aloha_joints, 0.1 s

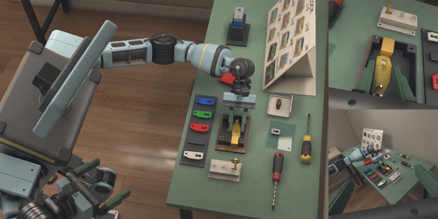R joints 104 63 -5 119 -67 79 9, 403 -263 1255, 54 79 -29, 82 -57 -1, 110. L joints 105 35 -62 58 -65 79 -72, 663 191 871, 3 -76 -65, -100 -3 -1, 30. Torso joints 324. Base. Camera 765 -792 2355, -20 55 -81, 97 22 -9
[1.834, 0.606, -1.090, 1.012, -1.141, 1.375, -1.253, 0.28, 1.819, 1.101, -0.088, 2.074, -1.165, 1.380, 0.162, 1.00, 0.324, 0.000, 0.000, 0.000]

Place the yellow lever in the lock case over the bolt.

[1.865, 0.612, -1.086, 1.029, -1.136, 1.400, -1.220, 0.30, 1.817, 1.103, -0.084, 2.076, -1.163, 1.380, 0.163, 1.00, 0.324, 0.000, 0.000, 0.000]
